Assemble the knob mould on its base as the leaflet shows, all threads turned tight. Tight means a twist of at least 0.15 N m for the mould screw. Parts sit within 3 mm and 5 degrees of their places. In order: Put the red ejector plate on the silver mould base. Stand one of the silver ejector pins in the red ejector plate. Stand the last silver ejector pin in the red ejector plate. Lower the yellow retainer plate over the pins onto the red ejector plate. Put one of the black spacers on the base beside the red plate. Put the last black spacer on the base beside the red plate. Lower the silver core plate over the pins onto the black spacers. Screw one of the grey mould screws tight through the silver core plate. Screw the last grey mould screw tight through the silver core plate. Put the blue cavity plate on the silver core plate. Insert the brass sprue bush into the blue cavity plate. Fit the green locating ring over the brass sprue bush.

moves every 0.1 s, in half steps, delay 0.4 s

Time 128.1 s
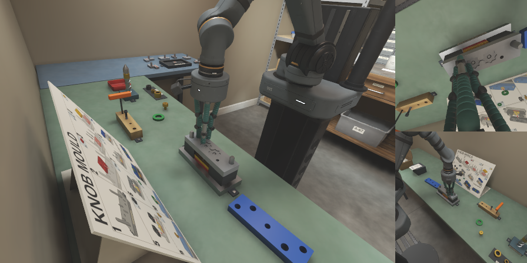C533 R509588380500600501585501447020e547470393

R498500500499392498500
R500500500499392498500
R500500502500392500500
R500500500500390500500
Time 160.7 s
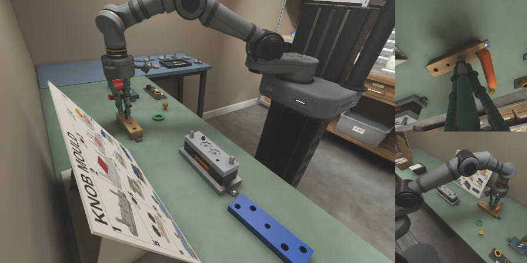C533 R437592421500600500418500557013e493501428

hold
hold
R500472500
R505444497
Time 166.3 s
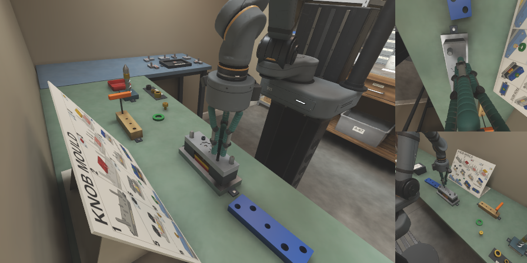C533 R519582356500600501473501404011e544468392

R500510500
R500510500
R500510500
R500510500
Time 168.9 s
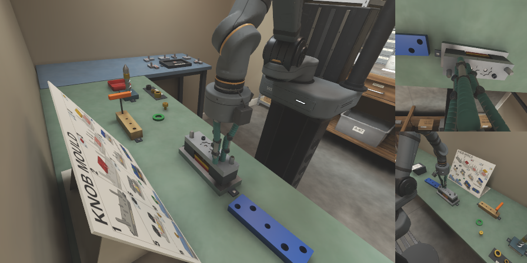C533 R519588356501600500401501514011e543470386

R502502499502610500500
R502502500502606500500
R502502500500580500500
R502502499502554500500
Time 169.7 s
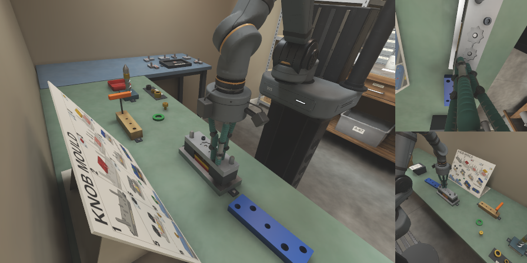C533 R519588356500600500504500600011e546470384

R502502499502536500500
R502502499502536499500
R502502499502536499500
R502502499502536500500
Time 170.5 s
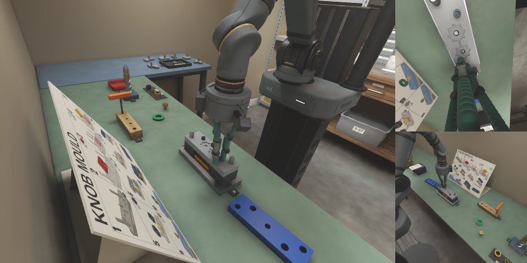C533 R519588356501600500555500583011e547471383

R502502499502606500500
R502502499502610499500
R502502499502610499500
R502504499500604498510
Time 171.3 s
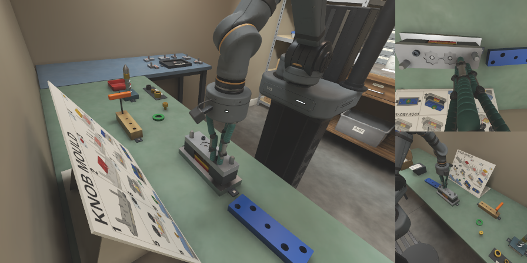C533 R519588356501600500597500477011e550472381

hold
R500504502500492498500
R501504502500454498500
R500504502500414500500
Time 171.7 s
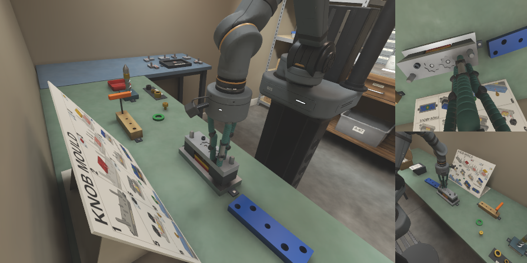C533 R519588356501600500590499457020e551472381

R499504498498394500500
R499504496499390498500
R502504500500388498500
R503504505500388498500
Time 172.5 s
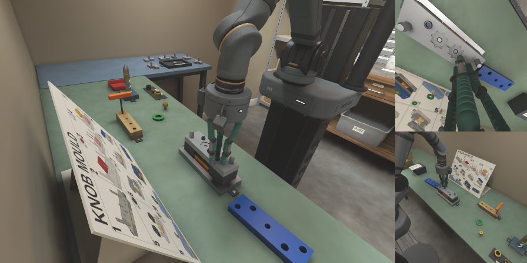C533 R519588355500600500584500554020e549471382

R506502500499390498500
R504502501500390498500
R502502500500390498500
R500502500500390498500
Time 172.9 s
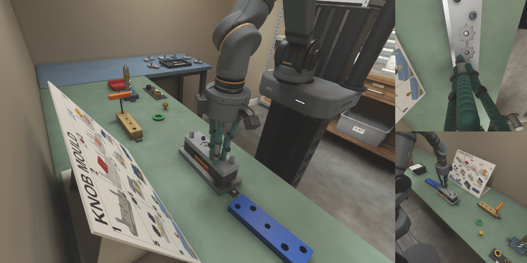C533 R518588356500600500519500598020e547470383

R502502500500392498500
R501502502499392498500
R501502502499392498500
R500502502500392498500
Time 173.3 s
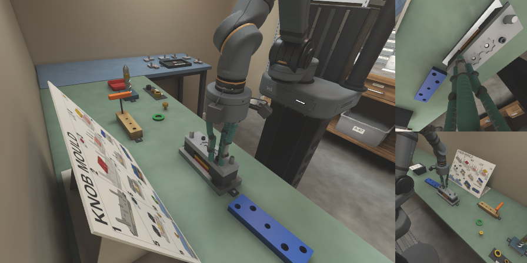C533 R519588356500600500442500582020e545470384

R498500500500390500500
R500500498500390500500
R502500499499392498500
R500500500499392498500
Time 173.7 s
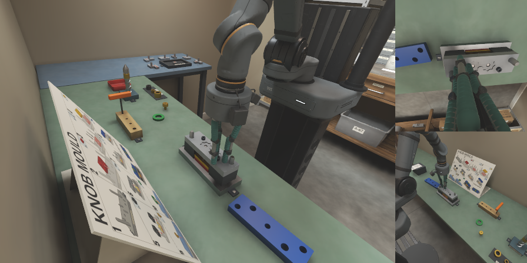C533 R519588356501600500401501516020e543470386

R498500500499392498500
R500500500500392500500
R500500500498392500500
R500500500498390500500
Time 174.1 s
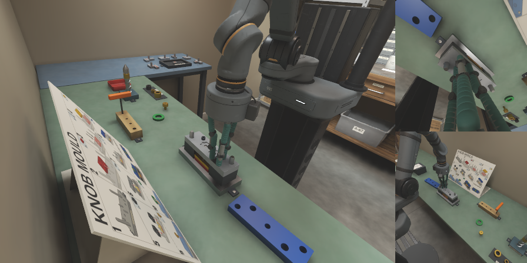C533 R519588356501600500420501440020e542470387

R498500500499390498500
R498500500500400500500
R500500500500438500500
R502500500500476500500
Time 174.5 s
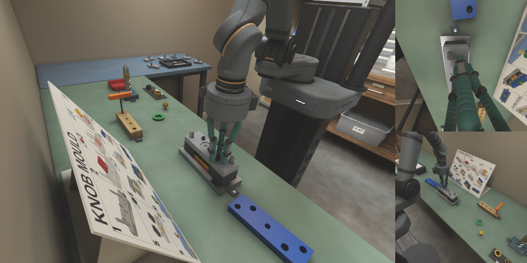C533 R519588356501600500488500401020e541471389

hold
R500500500500500500480
hold
hold
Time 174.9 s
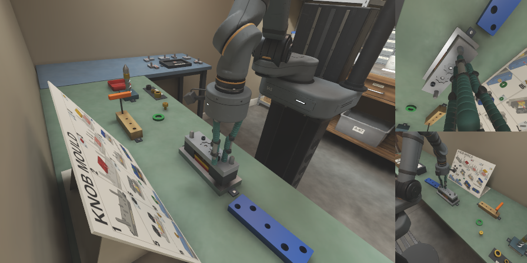C533 R519588356501600501545500411020e540471390

hold
hold
hold
hold
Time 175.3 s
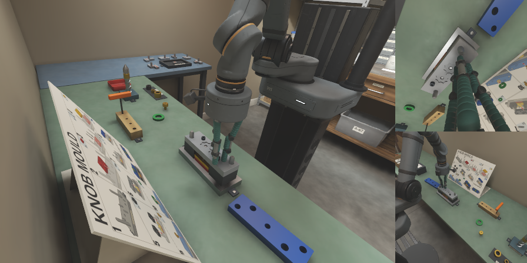C533 R519588356501600501546500411014e540471390

hold
hold
hold
R500500500500544500500
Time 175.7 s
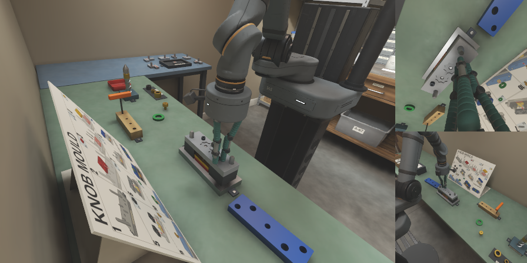C533 R519588356500600501546500411012e540471390

R500500500500590500500
R500500500500608500500
R500500498502606500500
R500500498502606500500e510496486
R500500498502608500500
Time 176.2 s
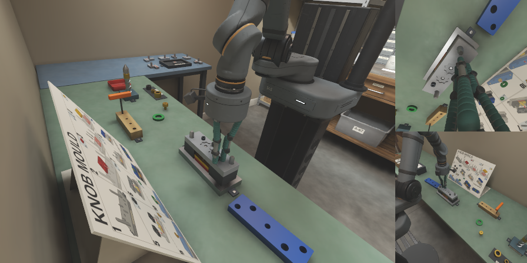C533 R519588356501600500535500406012e540471390

R500498500502608500500
R500498500501606502500
R500498500501608502500
R500498500502608500500
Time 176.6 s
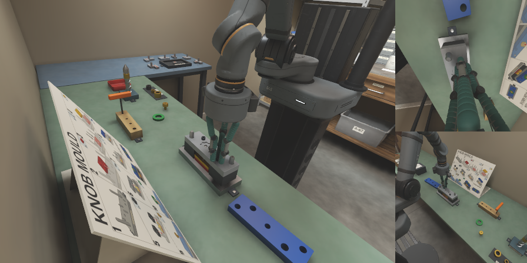C533 R519588356501600500457501410012e541471388

R500498500500608500500
R500498500500608500500
R500498498502608500500
R500498498501606502500
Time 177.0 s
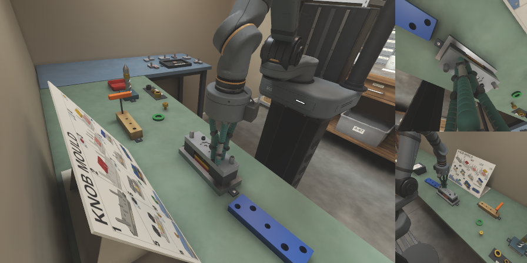C533 R519588356500600501405500467012e543470387

R500498500501606502500
R502498500500608502500
R502498500500608500500
R502498500502608500500
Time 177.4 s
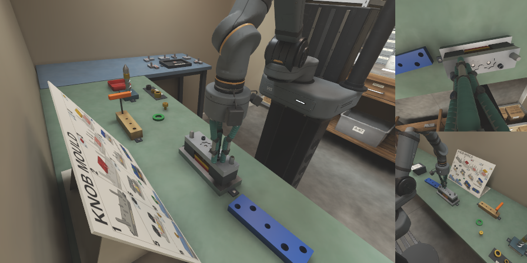C533 R519588356501600501411501545012e544470385

R502498500502608500500
R502498500502608500500
R502498500502606500500
R502498499502606500500
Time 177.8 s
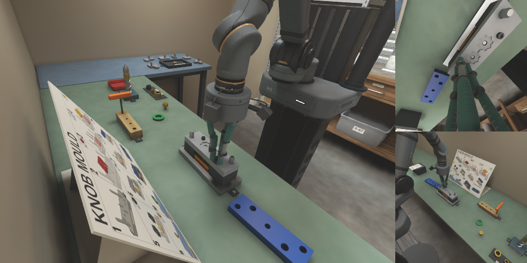C533 R519588356501600500470500595012e545470384

R502498499502608500500
R502498499502608500500
R502498499502608500500
R502498499502608500500
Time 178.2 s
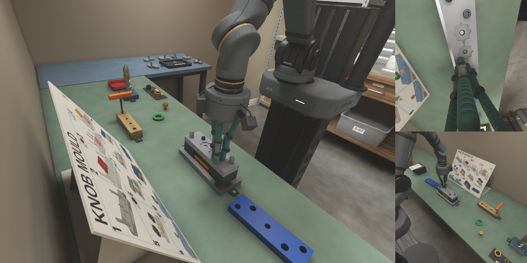C533 R519588356501600500547499588012e547471383

R502498499502608500500
R502498499502600500510
R502498499502564500508
hold
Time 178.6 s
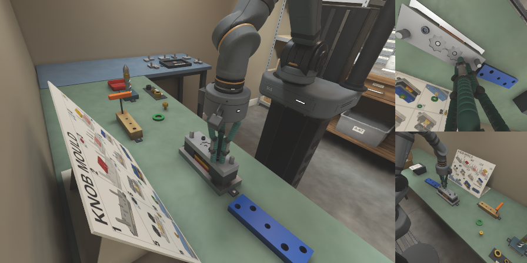C533 R519588356501600500596499528012e549471382

hold
R498500501500492500500
R500500500498456500500
R500500500499414498500
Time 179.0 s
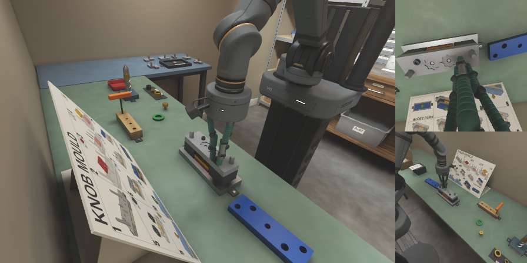C533 R519588356501600501593500463019e551472381

R500500500499394498500
R500500500498392500500
R500500500498392500500
R500500500498392500500
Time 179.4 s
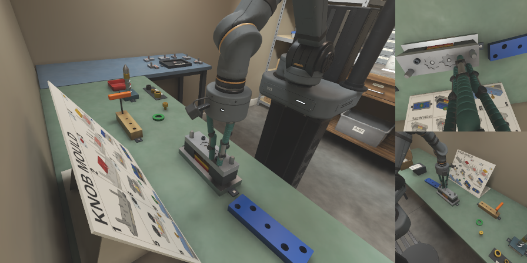C533 R519588356501600500597500474020e551472381

R500500502498392500500
R500500500498392500500
R500500500500392498500
R500500500500392498500
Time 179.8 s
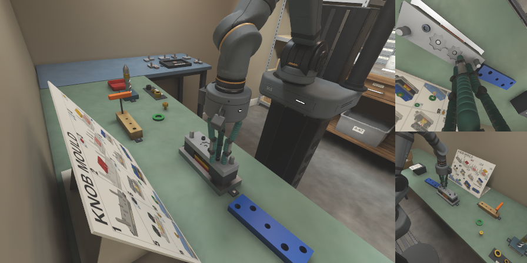C533 R519588356501600500586499550020e549471382

R500500500499392498500
R500500500498392500500
R500500500498392500500
R500500500499392498500
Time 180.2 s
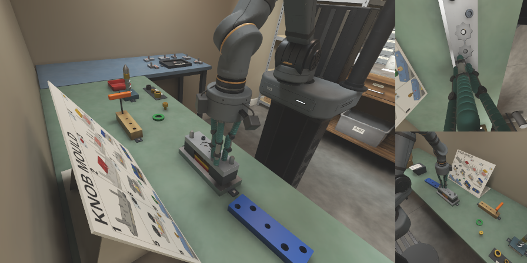C533 R519588356501600501524499597020e547470383

R500500500499392498500
R498500500498392500500
R500500500498392500500
R500500500500392498500
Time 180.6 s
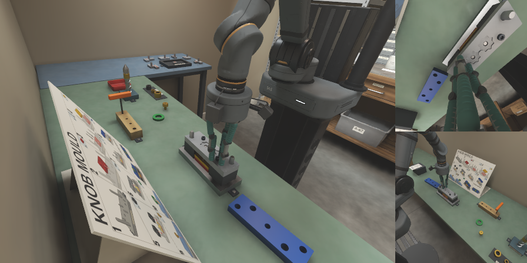C533 R519588356500600501447499585020e545470384

R500500500500392498500
R500500500498392500500
R500500500498392500500
R500500502499392498500
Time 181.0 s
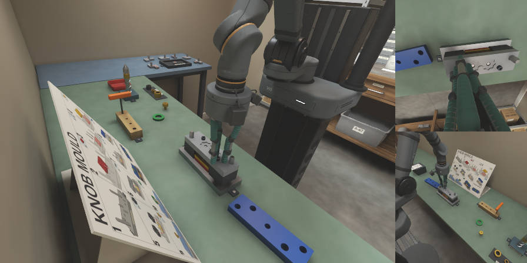C533 R519588356500600500402500521020e543470386

R500500500500392498500
R500500500498390500500
R500500500498390500500
R500500500499392498500
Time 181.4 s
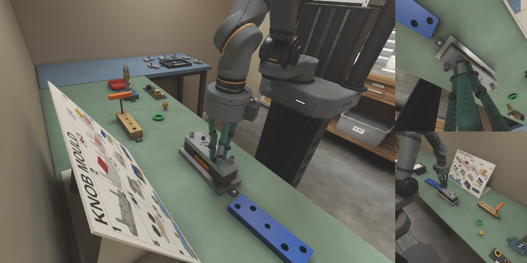C533 R519588356500600500417500444020e542470388

R498500500500392498500
R500500500500400500500
R500500500498436500500
R500500500498476500500
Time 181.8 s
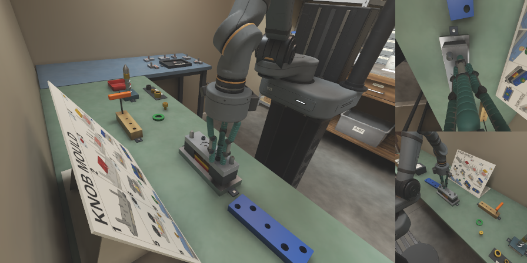C533 R519588356500600500483500401020e541471389

hold
R500500500500502500480
hold
hold
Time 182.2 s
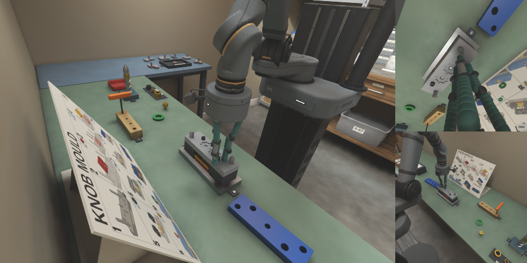C533 R519588356501600501548500412020e540471390

hold
hold
hold
hold
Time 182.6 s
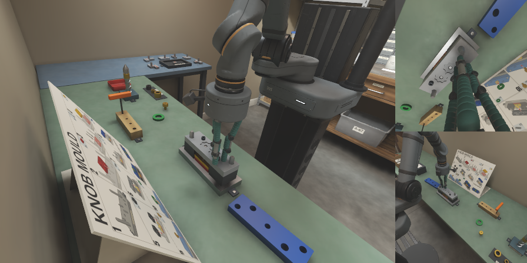C533 R519588356501600500549500413014e540471391

hold
hold
hold
R500500500500544500500
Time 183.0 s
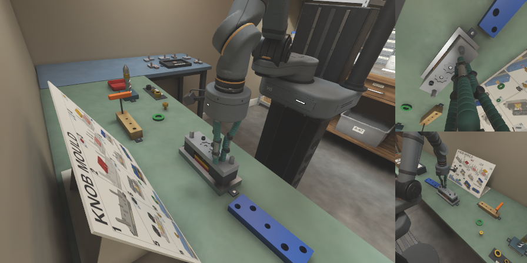C533 R519588356501600500549500413011e540471391

R500500500502588500500
R500500500502606500500
R500500500502608500500e509494488
R500500500502608500500
R500500498502608500500
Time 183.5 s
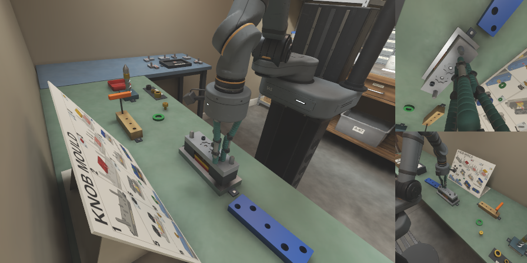C533 R519588356501600500538500407011e540471390

R500500500501608502500
R500500500501608502500
R500498500502608500500
R500498500500608500500
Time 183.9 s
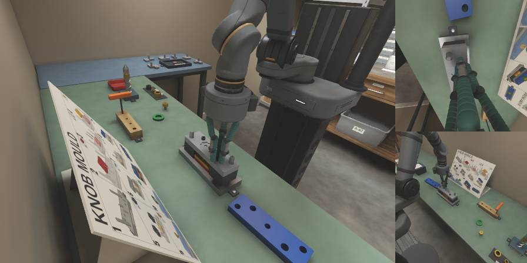C533 R519588356501600500460501408011e541471388

R500498500500610500500
R502498500502610500500
R502498499502608500500
R502498500501608502500
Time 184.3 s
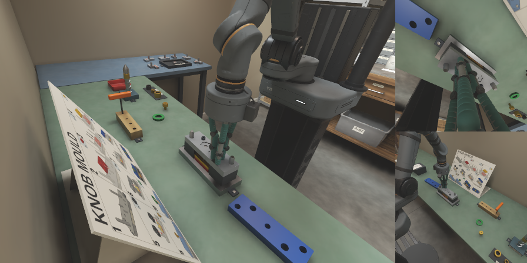C533 R519588356500600501407501464011e542470387

R502498500501608502500
R502498500502608500500
R502498500500608500500
R502498500500608500500
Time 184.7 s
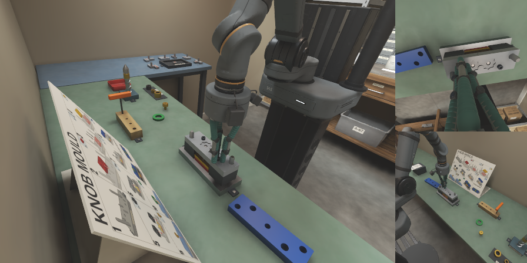C533 R519588356501600501410501543011e544470385

R502498499502608500500
R502498499502608500500
R502498499502608500500
R502498499502610500500
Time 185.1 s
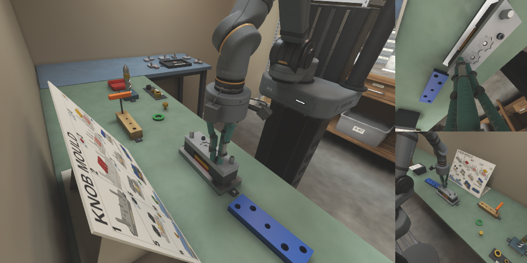C533 R519588356501600500468500595011e545470384

R502498499501610502500
R502498499501608502500
R502498499502608500500
R502498499502608500500
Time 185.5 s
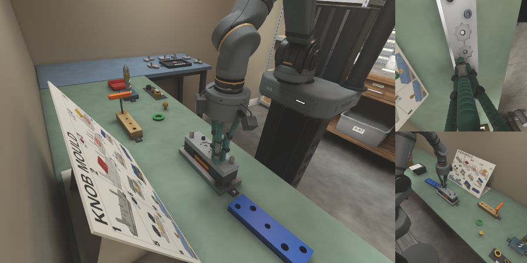C533 R519588356501600500546499589011e547471383

R502498499502608500500
R502498499502600500510
R502498499500564500508
hold
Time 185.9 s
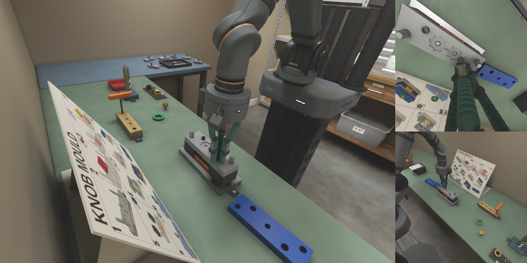C533 R519588356501600500596499528011e549471382

hold
R498500500500492500500
R498500500500456500500
R500500500500414500500
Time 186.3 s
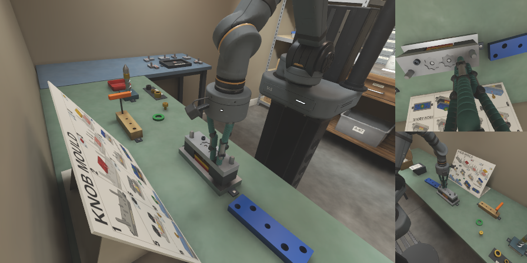C533 R519588356501600500593499463016e551472381

R500500502498394500500
R500500500499392498500
R500500500499392498500
R500500500498392500500
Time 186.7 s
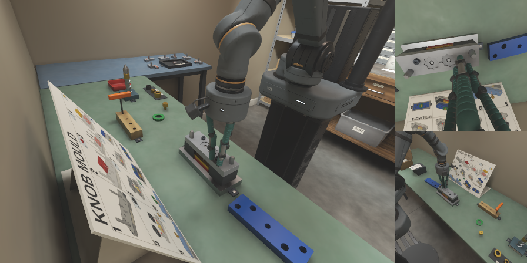C533 R519588356501600500596499474019e550472381

R500500500498392500500
R500500500500392500500
R500500500500392500500
R500500500499392498500
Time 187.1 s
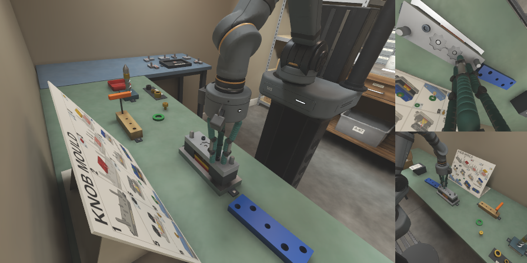C533 R519588356501600501587499550019e548471382

R500500502499392498500
R500500502499392498500
R500500500499392498500
R500500498499392498500
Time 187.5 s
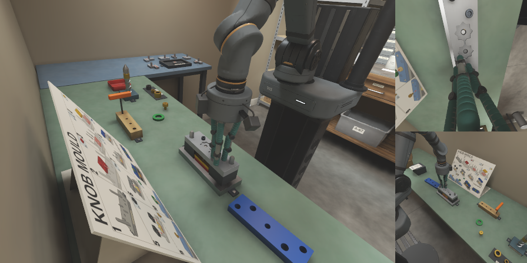C533 R519588356500600501524499597019e547470383

R500500500498392500500
R500500500498392500500
R500500500498392500500
R500500500500390498500
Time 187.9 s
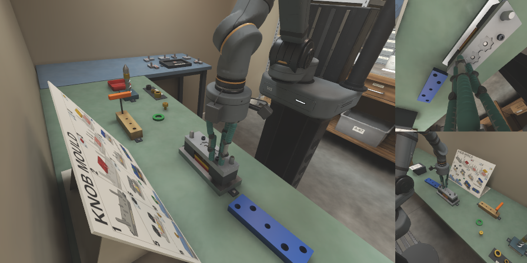C533 R519588356501600501447500585019e545470384

R500500500500392498500
R500500500498392500500
R500500500498392500500
R500500502499392498500
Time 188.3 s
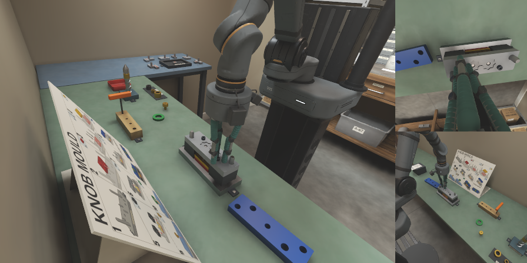C533 R519588356500600500402500521019e543470386

R498500500499392498500
R500500500498392500500
R500500500500392500500
R500500500500392500500
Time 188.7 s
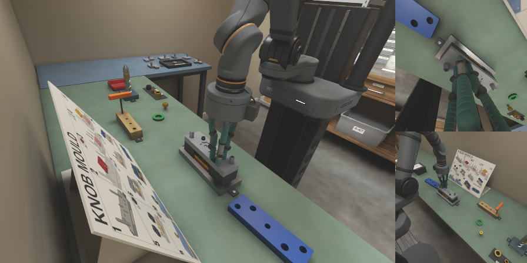C533 R519588356500600500417500444019e542470388

R500500500499392498500
R500500500499398498500
R500500500498436500500
R500500500500476500500
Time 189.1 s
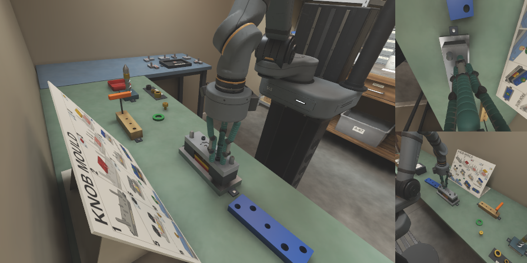C533 R519588356500600500482500402019e541471389

R500500500
R500500500500500500480
R500500500
hold
